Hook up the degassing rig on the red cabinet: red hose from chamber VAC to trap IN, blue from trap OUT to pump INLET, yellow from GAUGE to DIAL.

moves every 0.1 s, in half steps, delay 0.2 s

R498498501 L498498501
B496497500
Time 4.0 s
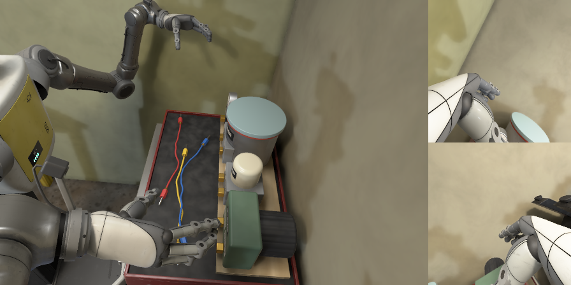C546 R498601309554546571581496441103t509490633i525612635m507613635r489613631e420646242 L496611487542534416410525465104t509510633i525388635m507387635r489387631e416682511

R496498500 B485491500
B471484500
B460477500
L483490491 B455474500
B457476500
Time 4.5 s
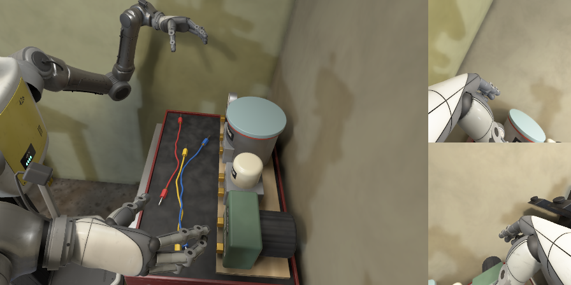C546 R485601301554546571581496441103t509490633i525612635m507613635r489613631e410646234 L484611479542534416410525465104t509510633i525388635m507387635r489387631e406682504

B466481500
R512502509 B480488500
hold
hold
hold
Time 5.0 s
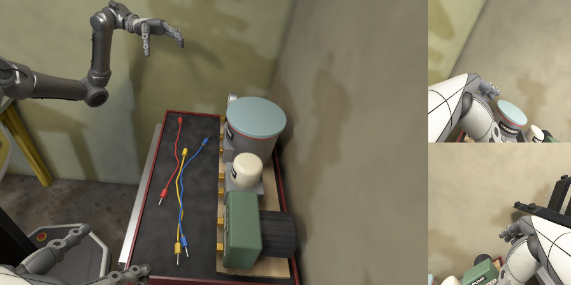C546 R473601291554546571581496441103t509490633i525612635m507613635r489613631e397646224 L472611469542534416410525465104t509510633i525388635m507387635r489387631e392682494

hold
hold
hold
hold
hold
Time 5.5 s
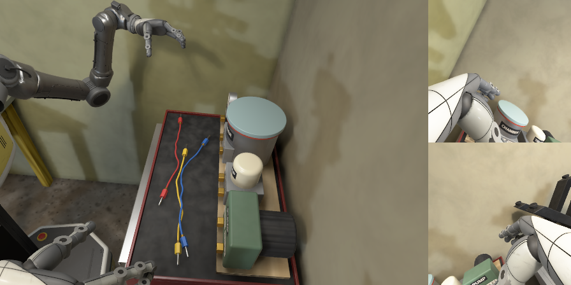C546 R474601292554546571581496441103t509490633i525612635m507613635r489613631e396646224 L473611470542534416410525465104t509510633i525388635m507387635r489387631e393682494

hold
hold
hold
Li499500500m500505500r500501500
Li496500500m499530495r499519501
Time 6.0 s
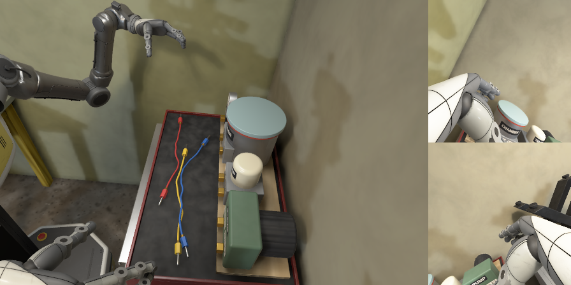C546 R474601292554546571581496441103t509490633i525612635m507613635r489613631e397646224 L473611470542534416410525465104t509510633i525388635m507387635r489387631e393682494

Li494500500m499557473r499551488
Li493500500m500554455r500565456
Lm500529454r501544447
Lm501508478r502516461
Lm501502492
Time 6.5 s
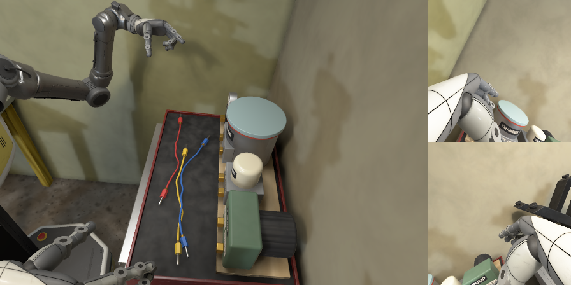C546 R474601292554546571581496441103t509490633i525612635m507613635r489613631e397646224 L473611470542534416410525465074t509510633i517388634m506452591r488456591e393682494

Lm501501496r501501493
Lm500500496r500499495
Ri499500500m500495500r500499500
Ri496500500m499469495r499481501
Ri494500500m499443473r499449488
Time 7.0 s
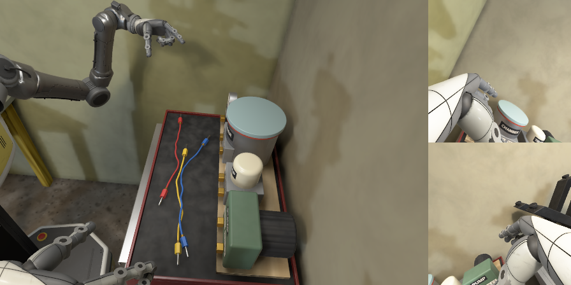C546 R474601292554546571581496441103t509490633i525612635m507611635r489613631e397646224 L473611470542534416410525465074t509510633i516388634m507453581r490457572e393682494

Ri493500499m500446455r500435456
Ri497500500m500471455r501456447
Ri497502499m501493476r502485461
Ri499503499m501499490
Rm500499496r501499493
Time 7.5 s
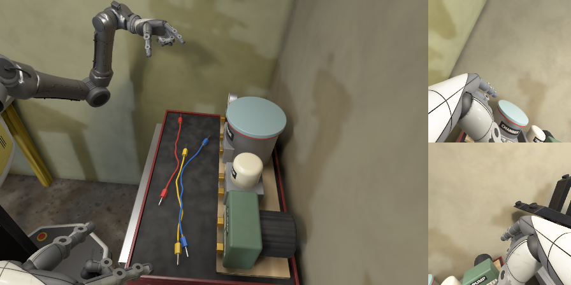C546 R474601292554546571581496441072t509490633i517610635m506548584r489543580e397646224 L473611470542534416410525465074t509510633i516388634m506453581r489457572e393682494

Rt501503501i500499500m500499497r500501495 Lt501497501i500503501
R494494501501502506500t501506501i500495501 L501502493505500502500t501494501i500509502
R487488501502504515500t502509501i500492501 L504506482513502502500t502491500i500512501
R477480504504510528500t502510500i500491500 L510514465525502507500t502490500i500512500
R466470505507516542500t502509500i500490500 L515524446538504511500t502490500i500510498
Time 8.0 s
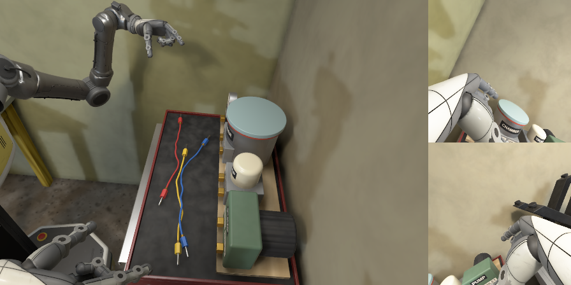C546 R473600292552548570580501440063t510496634i517606636m506547580r489544572e397642224 L474612469541538417409525467062t510503634i517397636m506453581r489457572e393681495

R459466505511522551500t502509498i500490498 L517528440545504511500t502490498i500510495
R456470504513528552500t502509494i500490494 L516530443545504511500t502490494i500510491
R458476503515534547500t502510492i499490491e458360503 L511528450542504509500t503490491i500509490
R463482503515536542500t503509490i500491490e454376508 L508526457539502508500t502491491i500509494
R468488504518536540500t502510493i500491494e480412514 L505526460537502509500t502491494i500509497
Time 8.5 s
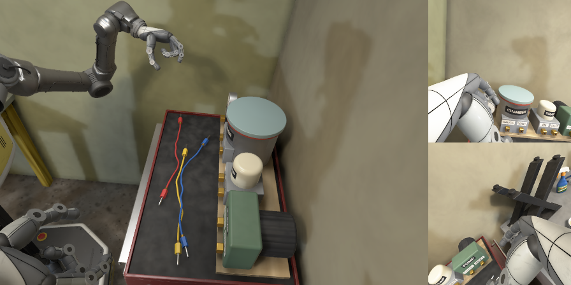C546 R463594293545562565552541425035t513514627i516586628m506547580r489544572e392608222 L478622454533572439406527481034t514485626i517417625m506453581r489457572e397671499

R472496504522538538500t502509497i501491498e520454519 L507528464537502509500t502491497i501509499
R481506506526540538500t501507500i500496500e530474517 L510530465536502507500i501505500
R488516507528542537500t501505500i501496500e526484513 L508530466536502507500t501495500
R492524507531542535500i501497500 L503528469536502507500t500499501
R498534505537540532500t499494501i501497499 L501526474533502506500t500499499i501507498m500500499r500500499
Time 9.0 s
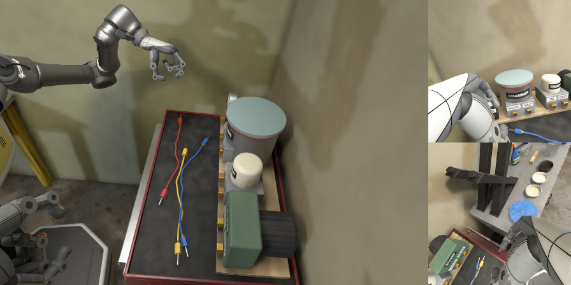C546 R458594294546563562510566426020t515525623i517577624m506547580r489544572e392593225 L481630446527589464404525490019t516474622i518426624m506453580r489457572e403662501

R507548505540538530500t500506498i502488496m500500498r500500498 L502524476531502506500t500499500i500501500m500500499r500500499
R515560503543536527500t501503500i500499500m501500500r500499500 L503524477529502507500t500498500m501500500r499500500
R523570503545534523500t501509498i500496499m500500499r500500499 L502524478526502506500m500500501r500500501
R524578505550532520500t500500501i499505502m500500501r500500501 L502524478525502507500e518466499
R526584510553532516500t500499500 L501524481522502506500e514460504
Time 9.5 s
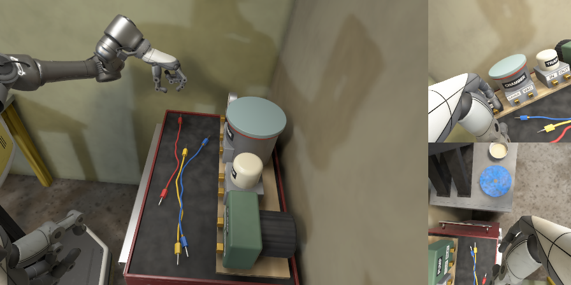C546 R462608296553552567468585459012t516529622i518570622m507547579r489543571e385595223 L482638441521597490402521498016t516472622i518427624m507453580r489457571e409655499

R528586514554532513500 L501522486522502506500e514464501
R532588521553532512500 L501520486519502505500e513466502
R535588526551534508500 L503520485517502506500e518464495
R535586533552536507500 L502522483517502506500e518470492
R532578540551538508500 L502520483517502506500e518462495
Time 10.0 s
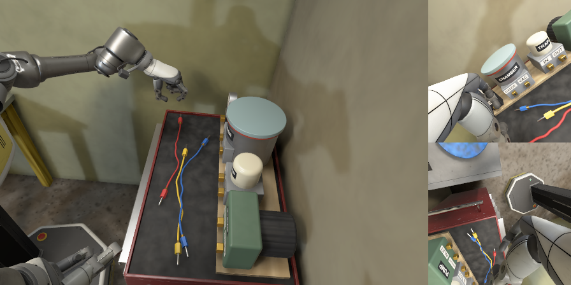C546 R471630300569528567452586514015t516529622i518573624m507547580r489544571e374588224 L482644437515598509401515503016t516472622i518427624m507453580r489457572e413645500

R531568547548540507500 L499518482517502506500e518456495
R530560554545542511500 L499520482517502506500e520454491
R530554557543544515500 L501522481517502506500e521458488
R530546561542544518500 L503524480517504506500e524460482
R526538563539542520500 L503524477519504505500e525472479
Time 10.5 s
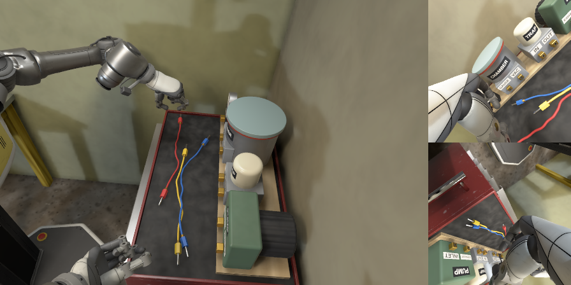C546 R483649312590512541461561569015t516529622i518573624m507547580r489544571e383603220 L483651432509596527401507507016t516472622i518427624m507453580r489457572e418634497

R525532564534542524500 L502526478521506504500e528480473
R521526566532542528500 L503528477521508504500e526476474
R518526568529542532500 L505534476522508502500e527480471
R512528569527542535500 L506538474523510501500
R507530569525542536500 L508544470525514500500
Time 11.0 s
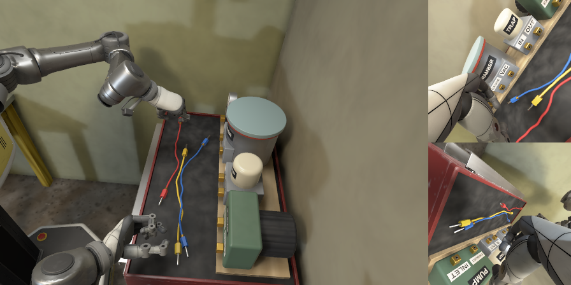C546 R490658327596528510482527595015t516529622i518573624m507547580r489544571e404610226 L485659426508589545401502514016t516472622i518427624m507453580r489457572e425626491

R502530572521544537500 L512548473527516499500
R494530575518548536500 L515556473531520498500
R488528573513550532500 L516564475533526497500
R484524569509550527500 L518570476535530496500
R483516555504546519500 L515564482532530496500e513518474
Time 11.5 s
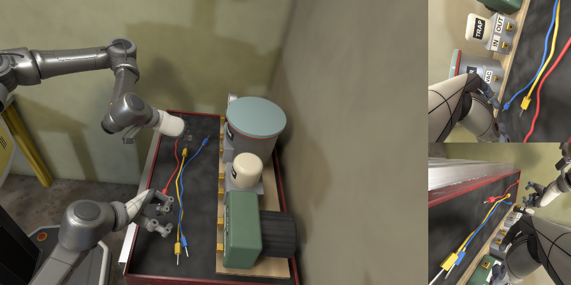C546 R490668341581555482515510598015t516528622i518573624m507547580r489544571e430616243 L489672420517575564404497529016t516472622i518427624m507453580r489457572e432631480

R487508537500534509500 L510548490523524496500e507510484
R489500522498520501500 L504528495513516499500
R494496510497510499500 L501510497
hold
L498498501499500498500
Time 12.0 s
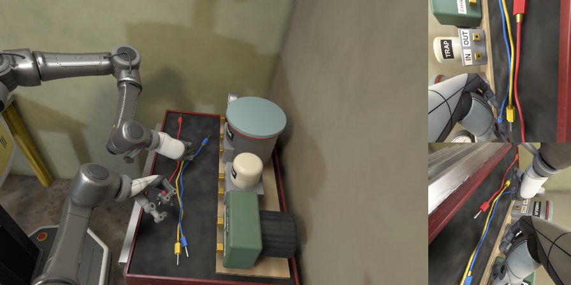C546 R488671349568563462540512591015t516528622i518573624m507547580r489544571e444619259 L493682417531561573411492545016t516472622i518427624m507453580r489457572e434634476

hold
hold
R497498502
hold
R495498503 L496496500
hold
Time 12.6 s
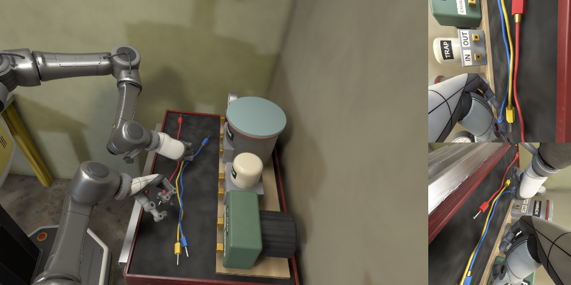C546 R488671349568563462540512591015t516528622i518573624m507547580r489544571e444619259 L493682417531561573411492545016t516472622i518427624m507453580r489457572e434634476

hold
hold
L503516505504498507500t501497500i500503500
L509534508507498512500t501495500i500505500
L506536506t501495500i500505500
L502524503t501495500i501505500
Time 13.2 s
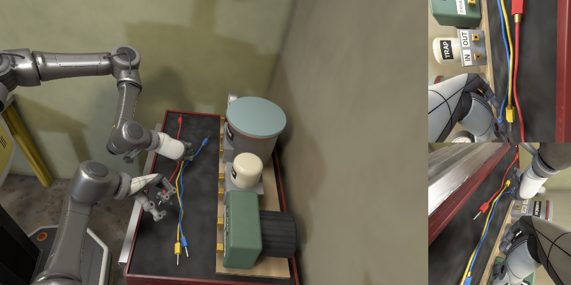C546 R487671349568562462540512591015t516528622i518573624m507547580r489544571e444620259 L494686418528561574411487544012t516470622i518429624m507453580r489457572e435635475

L498512501500500500500t501495500i501505500
Lt501495500i501505500
R498498501 Lt501495500i501506500
Lt500499500i500503499
Lt501488496i502514494m500500498r500500498
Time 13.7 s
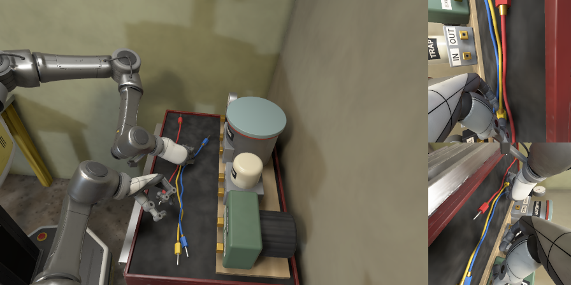C546 R487671349568562462540512591015t516528622i518573624m507547580r489544571e444620259 L494688418528560575411487543005t517464623i518432625m507453580r489457572e435637475

Lt503477490i505523487m500500496r500500497
Lt504470485i507529481r500500497
Lt504471485i506527483m500500497r500500497
Lt503471485i505526485m500500497r500500497
Lt503471485m500500497r500500497
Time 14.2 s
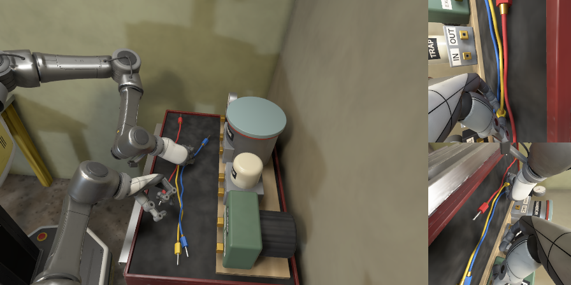C546 R487671349568562462540512591015t516528622i518573624m507547580r489544571e444619259 L495688418527561575411487543001t518462623i519436622m507453576r489457569e435637475

L495506503t503471485m500500497r500500497
R498498501500504500500 L495500503t503471485m500500497r500499497
R499498503500512500500 L494494506t503472485m500500497r500499497
R500498504500524500500 L495488516t503472485m500500497r500499497
R499498507500532500500 L500486532t504472485m500499497
